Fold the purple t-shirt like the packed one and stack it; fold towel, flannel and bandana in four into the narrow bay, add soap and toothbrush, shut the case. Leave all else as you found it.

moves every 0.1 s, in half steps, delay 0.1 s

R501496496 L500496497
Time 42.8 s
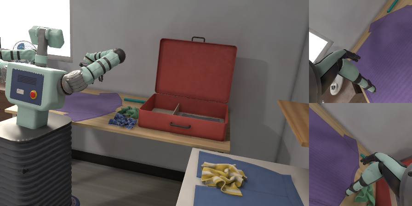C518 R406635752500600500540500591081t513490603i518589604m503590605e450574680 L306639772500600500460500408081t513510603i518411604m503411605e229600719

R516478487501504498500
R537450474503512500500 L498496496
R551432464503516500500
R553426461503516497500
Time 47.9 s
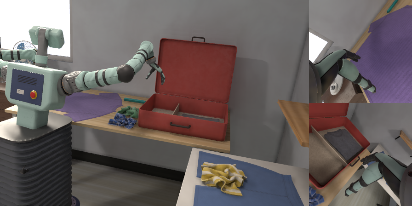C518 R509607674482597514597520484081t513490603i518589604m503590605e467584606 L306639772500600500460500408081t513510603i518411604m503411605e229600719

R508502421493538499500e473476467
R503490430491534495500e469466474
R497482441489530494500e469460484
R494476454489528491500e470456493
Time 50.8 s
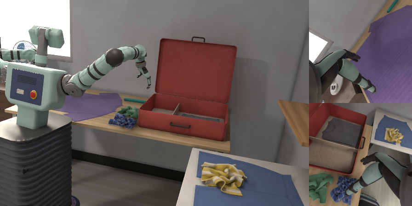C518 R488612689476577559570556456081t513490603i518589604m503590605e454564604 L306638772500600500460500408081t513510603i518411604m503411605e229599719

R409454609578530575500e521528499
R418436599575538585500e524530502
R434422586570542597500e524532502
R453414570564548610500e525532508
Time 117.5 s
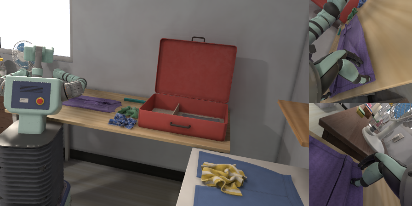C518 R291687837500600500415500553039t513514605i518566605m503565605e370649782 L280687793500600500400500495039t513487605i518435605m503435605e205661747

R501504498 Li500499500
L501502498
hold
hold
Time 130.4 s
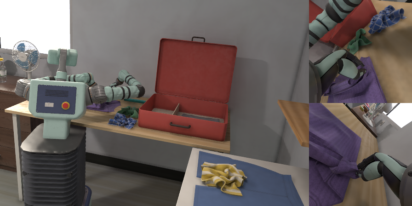C518 R428675811500600500415500552000t512538602i519547605m504546605e482642737 L413675752499600500400499495001t513465602i516452605m503452604e318645763

hold
hold
R500496497
R500498497 L500498497
R507502495 L508502496
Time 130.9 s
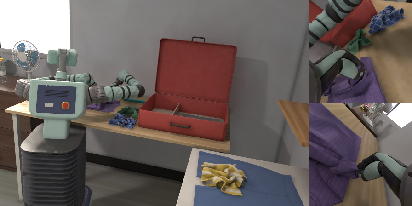C518 R428675811500600500415500552000t512538602i519547605m504546605e482642737 L413675752499600500400499495001t513465602i516452605m503452604e319645763

R516508493 L515508494
R520510491 L519512493
R520510491 L521512494
R520510491 L521510494
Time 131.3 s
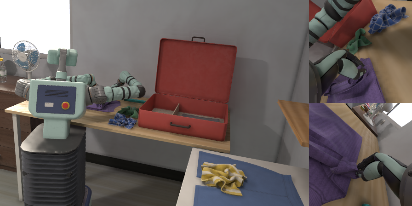C518 R431677810500600500415500552000t512538602i519547605m504546605e484642735 L416677751499600500400499495001t513465602i516452605m503452604e322646762

R519512490 L519510493
R518514491 L518512491
R516512493 L517514496
R516514493 L515516494
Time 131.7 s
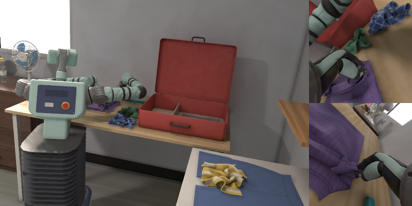C518 R436680809500600500415500552000t512538602i519547605m504546605e486642732 L420680750499600500400499495001t513465602i516452605m503452604e326647761

R515514492 L514514496
R508506494 L509508495
hold
hold
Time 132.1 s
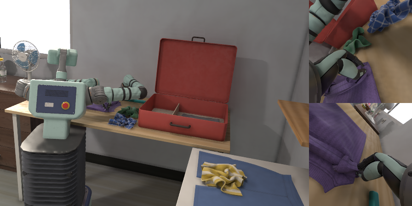C518 R439683807500600500415500552000t512538602i519547605m504546605e487643730 L424683750499600500400499495001t513465602i516452605m503452604e329649759

hold
R498498499
hold
R498498499
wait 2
Lt503480491i501517493
Rt503515493i498486494m500494497 Lt502483492i501514494m501506497
Rt501501499i499495498m500500499 L498496499t502485494i501513495m501506498
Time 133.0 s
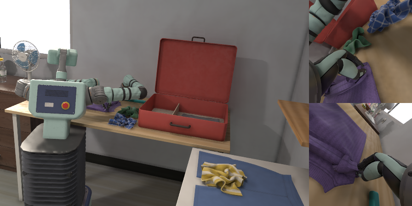C518 R439683808500600500415500552000t512538602i518547605m504546605e487643730 L424683750499600500400499495001t513465602i515452605m503452604e329649759

R500496497t501491502i499502500m500505500 Lt502489496i501510496m501504498
Rt501489502i500503500 L501498498t500499500i500503499m500501500
Rt501489503i500504501m500504501 Lt499506501i501498500m500498500
Rt500492502i500504501m500503501 Lt499508502i501496501m500497501
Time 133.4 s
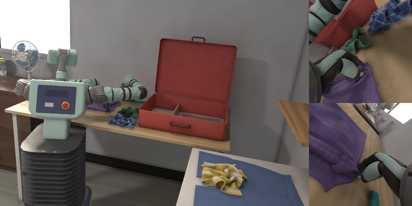C518 R439683808500600500415500552007t513530604i518549605m504550605e487643730 L424683750499600500400499495003t513467603i517452605m503451605e329649759

R498496496t500496500i500504500m500503500 Lt500509501i500494500m500495500
Ri500502500 Lt500508501
R500494497 Lt500506501i500498500m500498500
Rt500498500i500502500m500502500 Lt500506500i500498500m500498500
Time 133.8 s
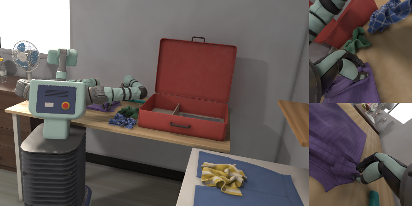C518 R439683807500600500415500552016t513525604i518553606m504553605e487643730 L424683750499600500400499495018t512476604i518446605m503446605e329649759

R500496497i500503499m500503500 L500496497t500505500i500498500m500498500
Rt500498500
Ri500502500 Lt501502500
Rt500497500i500503500m500503500 Lt501502500i500497500m500497500
R500496497t500497500 Lt501500500
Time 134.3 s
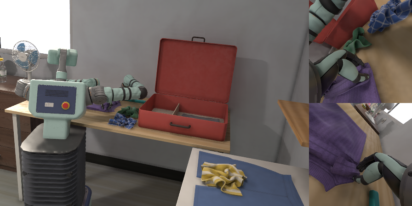C518 R439683807500600500415500552021t513523604i518556605m504556605e487643729 L424683750499600500400499495025t512481605i518444605m503444605e329649759

Ri500502500 L500496497t500499500
hold
R498494496t500497500i500503500m500503500 L498494499t500501500i500497500m500498500
R500482497 L498484499m500498500
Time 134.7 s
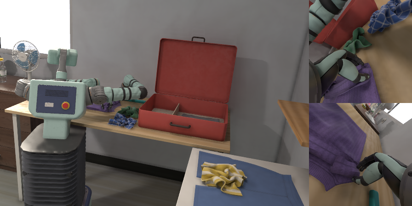C518 R439683807500600500415500552025t512520604i518558605m504559605e487642729 L425683750499600500400499495027t513481605i518442605m503441605e330649759

R501468496t500497500i500503500 L500470497t500502500i500497500m500497500
R501464496t500497500i500503500m500503500 L500464497t500503500i500497500m500497500
R500462497t500497500 L500462497
R492454501t500497500i500503500m500503500 L492454501t500503500i500497500m500497500
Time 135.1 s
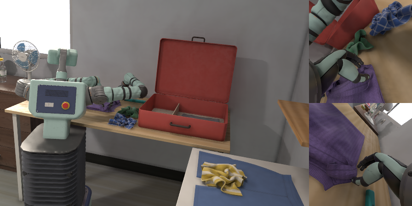C518 R440678807501600500415500552032t512517604i518562605m504562605e487640729 L425678750499600500400499495032t513483605i518438605m503438605e330646759

R483446502t500497500m500503500 L482446503
R479442503i500502500 L479442503t500503500i500498500m500498500
R480444502 L482444500t500502500
R487464500 L489464501
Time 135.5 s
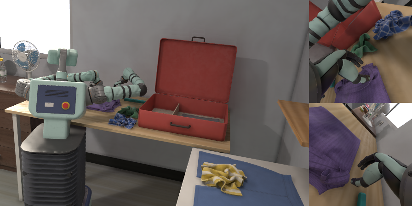C518 R437668808501600500415500552038t512514604i518564605m504565605e486637732 L422668750499600500400499495038t513485605i518435605m503435605e328639760

L496488499
R500496497
hold
hold
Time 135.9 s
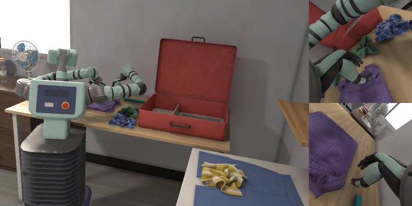C518 R436663808500600500415500552039t512514604i518565605m504566605e485636733 L421663751499600500400499495039t513487605i518435605m503435605e327636761

hold
R497496497 L497496497
hold
L497496497
hold
R498494496 L497498497
hold
